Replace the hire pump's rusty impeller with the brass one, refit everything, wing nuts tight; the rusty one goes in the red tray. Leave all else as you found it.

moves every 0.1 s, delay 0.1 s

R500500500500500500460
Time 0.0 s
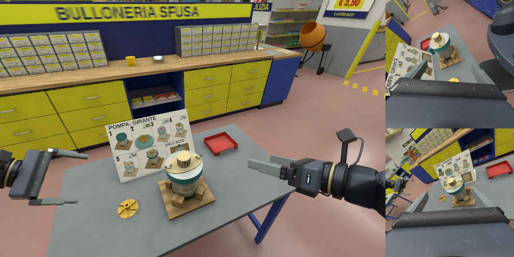C537 R545584321434535566574542552110e555554210 L424601321581551529508540409110e409546238

R499501501500498498460
R496503504500496496460 L501499499
R492506508500493493460 L501499499
R488508512501489490460
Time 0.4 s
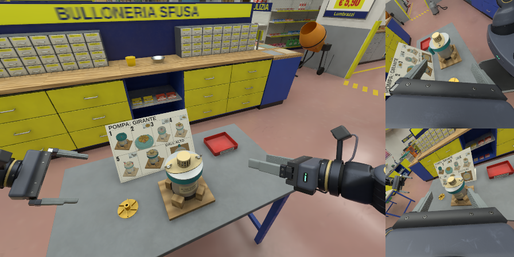C537 R544585322433538563574539555080e556553211 L424601321581551529508540409110e409546238

R486509515501487488467
R486510516501487487500
R487511515501487487500
R486511515500486487500
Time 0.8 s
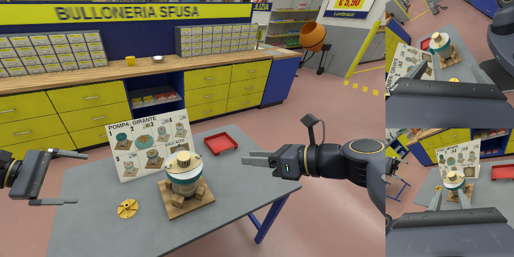C537 R537590329430552549567524571040e564547225 L424601321581551529508540409110e410546238

R486510515500486488500
R486510515501486487500
R487511515501486487500
R487511515501486487500
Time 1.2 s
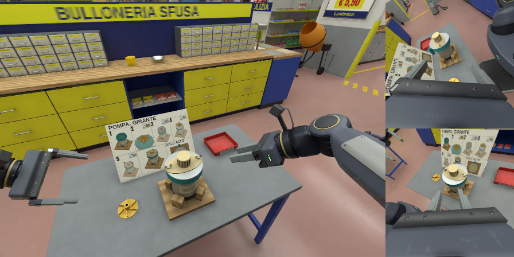C537 R531595336432565534554512583040e568543239 L424601321581551529508540409110e410546238

R487511515501486487500
R487510515501487487500
R488510515501487487500
R488510516501486487500
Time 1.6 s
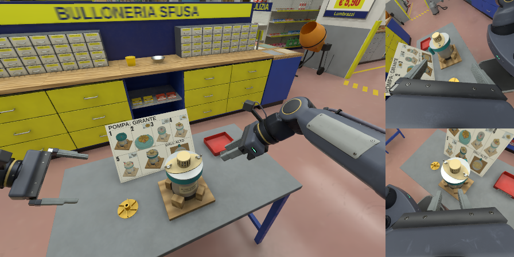C537 R525600343441578521536502593040e571542254 L424601321581551529508540409110e410546238

R488510516501486487500
R488509516501486487500
R489509515501487487500
R489509515501487487500
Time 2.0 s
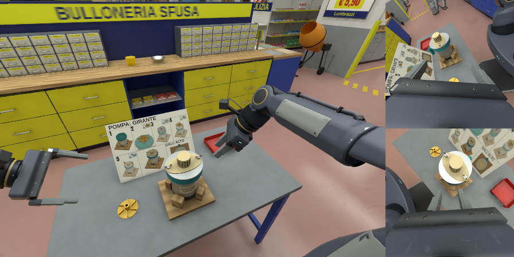C537 R521604350452587512518497598040e572543267 L424601321581551529508540409110e410546238

R488510516501486487500
R488510517500486487500
R489509516500486487500
R489509516501487487500
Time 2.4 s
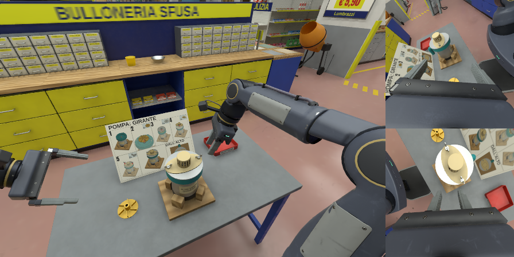C537 R515609358471596503494495600040e567546286 L424601321581551529508540409110e410546238

R489509516502486487500
R490509515501486486500
R492508513501486487500
R494507511501487488500
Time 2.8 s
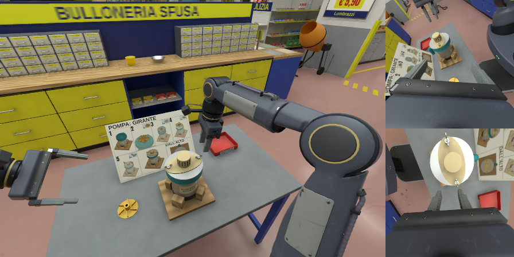C537 R511613365490600500473497596040e560550299 L424601321581551529508540409110e410546237

R495509510501490490500
R493514511501495495500
R495516508500498498500
R498515503
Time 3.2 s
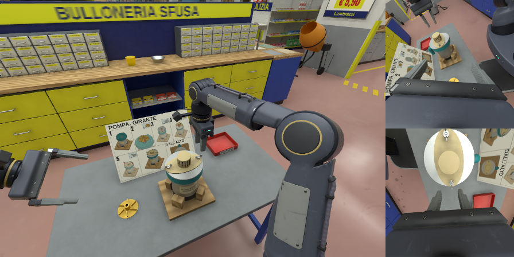C537 R508618370500600500463500593040e554554306 L424601321581551529508540409110e410546237

R500509500
R501503499
hold
hold
hold
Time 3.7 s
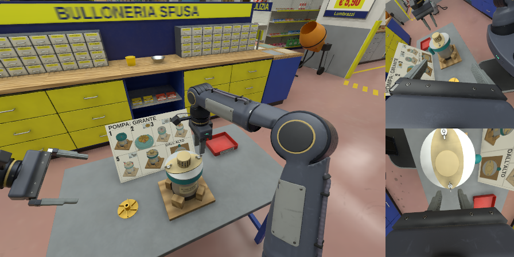C537 R508621370500600500463500593040e554554307 L424601321581551529508540409110e410546237

hold
hold
R501499498
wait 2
R500500500
R500507501
R499515502500499500500
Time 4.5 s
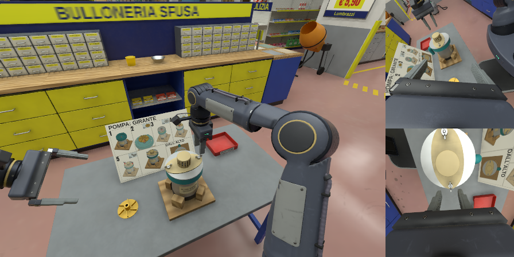C537 R508621370500600500463500593040e554554306 L424601321581551529508540409110e410546237

R499520503
R499520503
R499516503
R500511502501499500500
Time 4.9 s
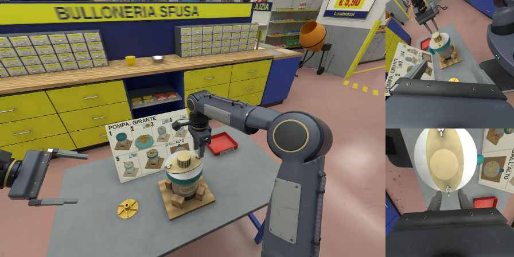C537 R507629371500600499462501593040e553556310 L424601321581551529508540409110e410546237

hold
R501501499
hold
hold
